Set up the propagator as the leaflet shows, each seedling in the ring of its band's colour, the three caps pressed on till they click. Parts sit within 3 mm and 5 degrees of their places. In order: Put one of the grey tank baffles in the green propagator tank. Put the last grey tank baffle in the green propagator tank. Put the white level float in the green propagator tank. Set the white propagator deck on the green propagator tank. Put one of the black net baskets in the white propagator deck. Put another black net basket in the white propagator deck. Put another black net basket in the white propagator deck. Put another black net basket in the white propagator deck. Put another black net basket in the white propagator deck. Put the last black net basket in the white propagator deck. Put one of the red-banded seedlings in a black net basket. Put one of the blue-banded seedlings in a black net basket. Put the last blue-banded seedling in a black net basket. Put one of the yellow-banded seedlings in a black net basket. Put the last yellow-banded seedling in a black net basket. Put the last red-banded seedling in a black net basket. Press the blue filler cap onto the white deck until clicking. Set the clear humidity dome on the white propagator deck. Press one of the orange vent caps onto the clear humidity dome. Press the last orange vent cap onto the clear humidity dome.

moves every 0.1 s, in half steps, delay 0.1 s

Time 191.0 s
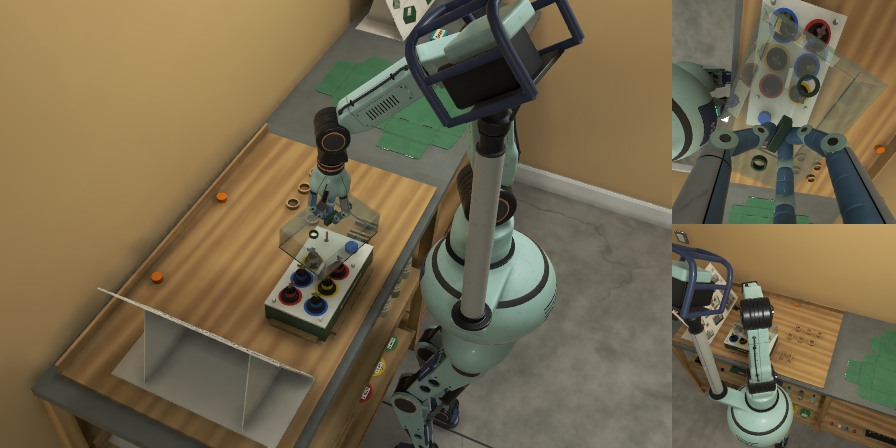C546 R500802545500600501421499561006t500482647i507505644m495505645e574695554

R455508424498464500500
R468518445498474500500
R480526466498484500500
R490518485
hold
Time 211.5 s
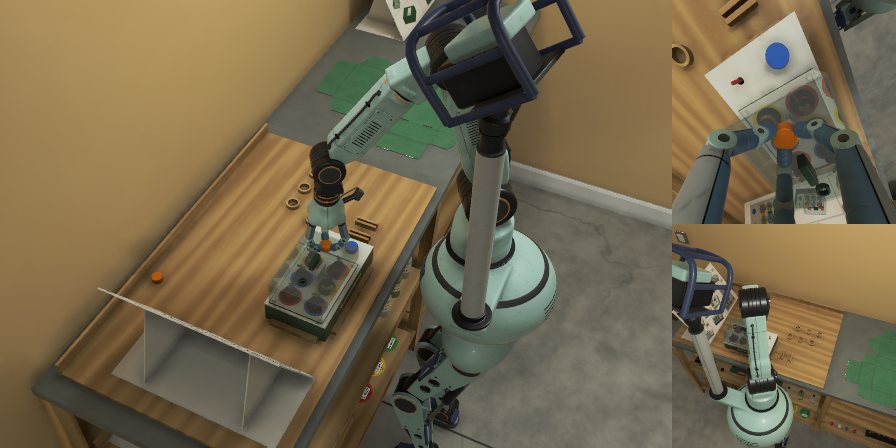C546 R500823546500600500507500400021t500483645i517510645m484510646e560698553

Ri469482478m531481477
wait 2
R500508500
R500502500500500498500t500519490i476486485m525485484
R500502500t500507497i491495496m509495496
R500502500t500499500i500501500m499500500
Rt500497500i502502500m498501500
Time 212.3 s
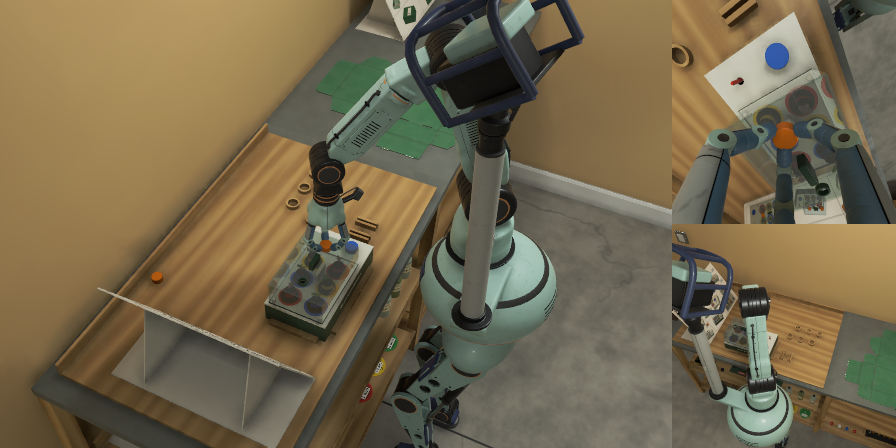C546 R500823546501600500507500400023t500482646i518510646m483510646e560698553

Rt500497500i502501500m498501500
hold
Rm499501500
hold
R500498500
R500484500t500499500m499500500
R498470500t500498500i501500500
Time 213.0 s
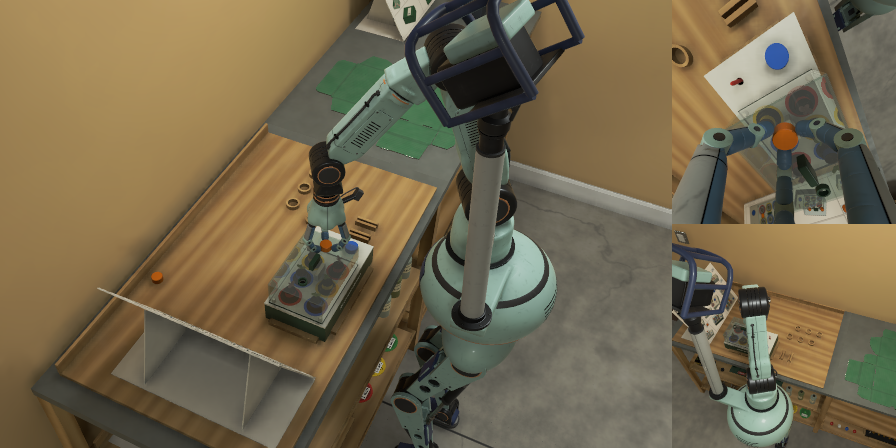C546 R500823546501600500507500400029t500478646i520512646m480512646e561698553

R490464505t500497500i501501500m499500500
R475466513t500497501i502501501m498501500
R449482526
R428500536t500498500
R412514544502500500500t500499500i501501500
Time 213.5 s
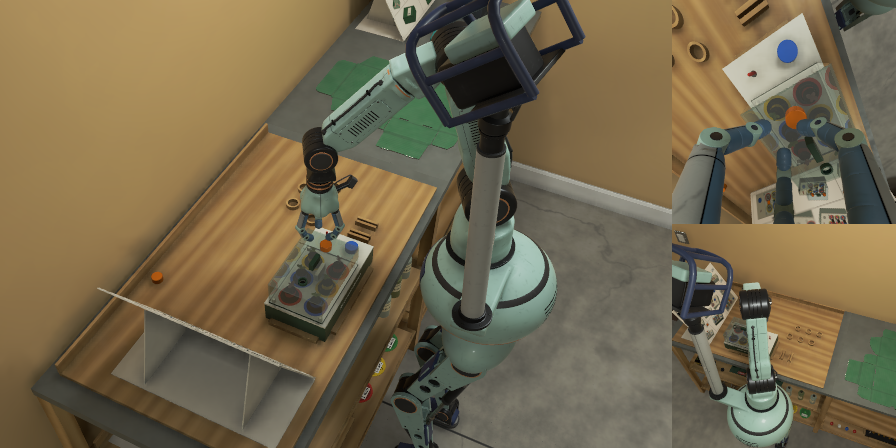C546 R495816549500600499507499400034t500475646i522512647m478512646e561698554

R410522546t500499500i501501500m499501500
R410526546
R412528544t500499500i501501500m499501500
R412532544
R412534544t500499500i501500500m499500500
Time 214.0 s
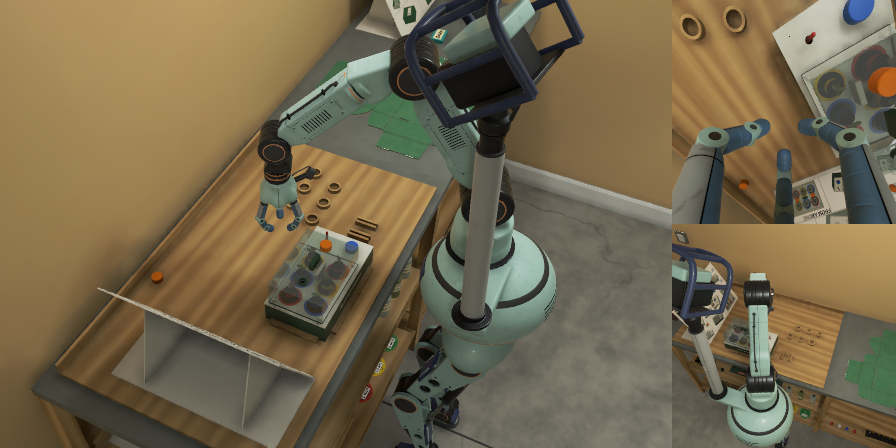C546 R470821561501600500507500400037t500474646i523513647m477513647e540708557

R410534546t500499500i501500500m499500500
R412534544t500499500
R414534544t500499500m499501500
R412536544t500499500i501501500m499501500
R412536544
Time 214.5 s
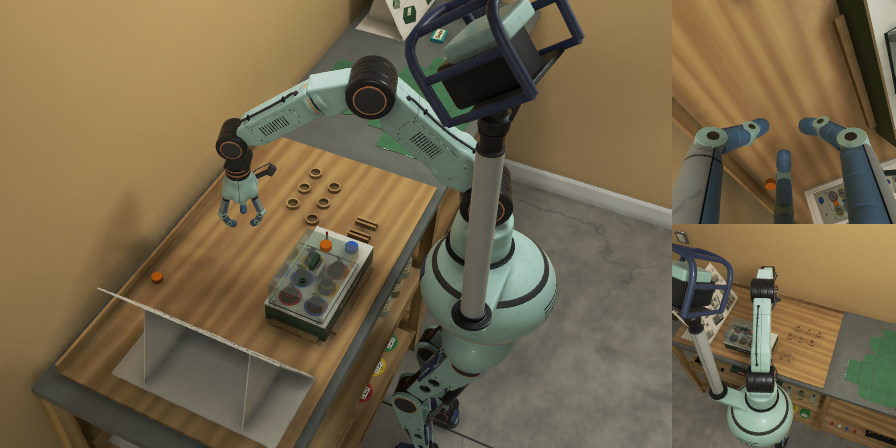C546 R447830574502600500507500400039t500472646i524514647m476514647e521725563

R412538542t500499500i501501500
R416540541m499500500
R424540537500500504500
R445536526
R466528516
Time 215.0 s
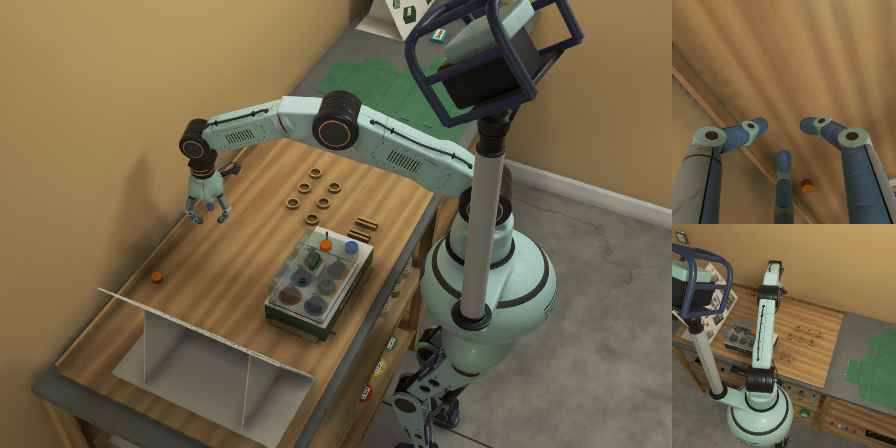C546 R423841586501600500507500400042t500471646i525515647m475514647e504757569

R483516508
hold
hold
hold
B500501500
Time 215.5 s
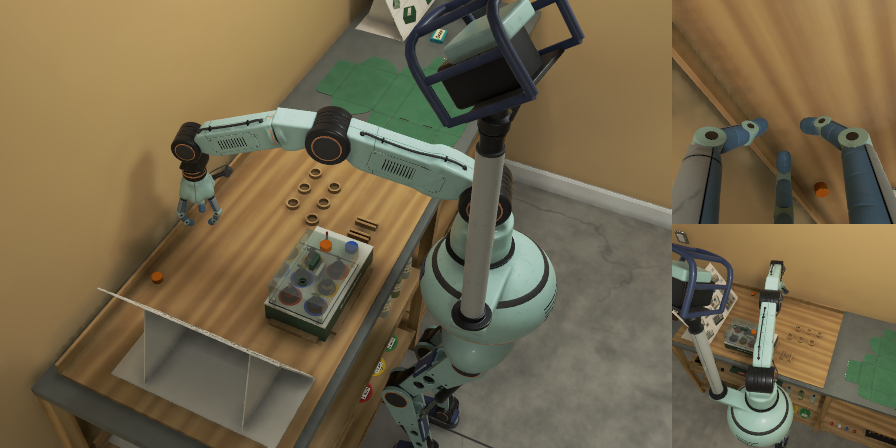C546 R419844587500600500507500400042t500471646i525515647m475514647e502761570

B500505500
B501511500
B502517500
B502522500
B502527500
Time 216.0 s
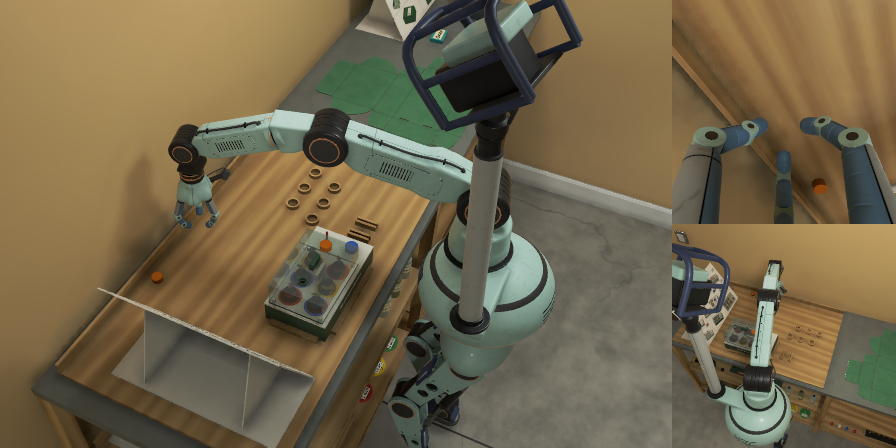C546 R417844583500600500507500400042t500471646i525515647m475514647e499761564

B502530499
B503532499
B503534500
B503536500
B503535500
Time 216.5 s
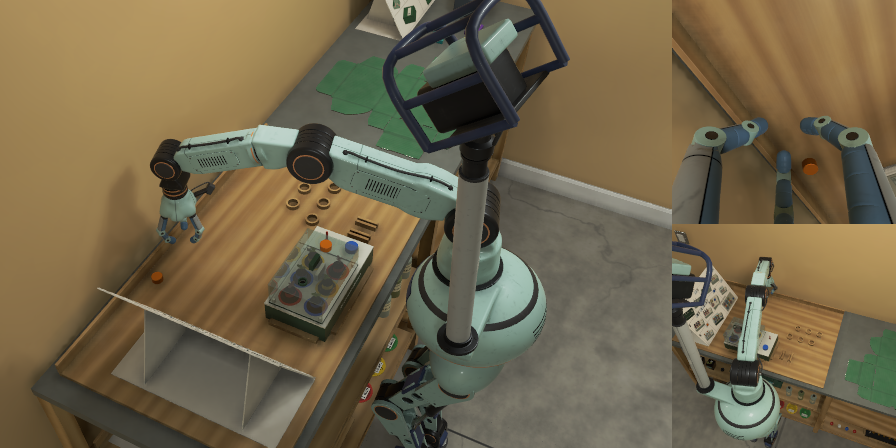C546 R408844568500600500507500400042t500471646i525515647m475514647e490761548

B503534499
B503532499
B502530500
B502526500
B502521500
